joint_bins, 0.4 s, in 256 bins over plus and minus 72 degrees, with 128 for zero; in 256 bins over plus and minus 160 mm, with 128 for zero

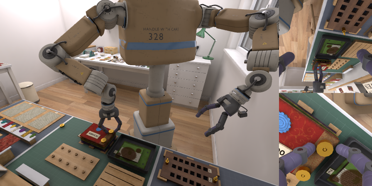R joints 28 56 -68 113 -69 -40 49, 208 -328 62, -1 1 -100, 11 99 0, 31, tips 0 -24 146, 0 24 147. L joints 88 9 -127 67 -27 37 -38, 413 35 195, -21 -53 -82, 93 -37 0, 95, tips 0 56 146, 0 -55 147. Torso joints 670. Base. Camera 735 -343 560, -84 26 -48, 29 96 1

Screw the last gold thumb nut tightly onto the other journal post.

131 128 124 128 129 129 107 62 128 128 128 128 128 128 128 128 128 128 128 128 128 192 128 128 128 128 128 128 128 128 128 128
